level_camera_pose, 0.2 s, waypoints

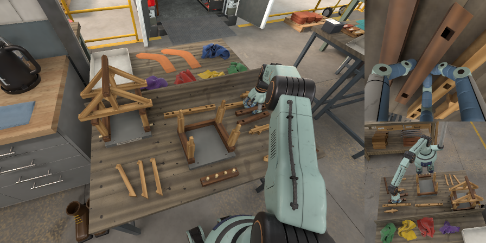R 403 731 649, 0 100 1, -29 0 96, 21, tips 0 -26 146, 10 11 142, -11 11 142. Base. Head -17 53. Camera 1526, 0 80 61, 100 0 0
R601683412500600501471500596021t500500500i500500500m500500500 B500500500 E500500

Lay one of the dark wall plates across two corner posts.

R601681412500600501471500596005t500518493i492489495m508490495
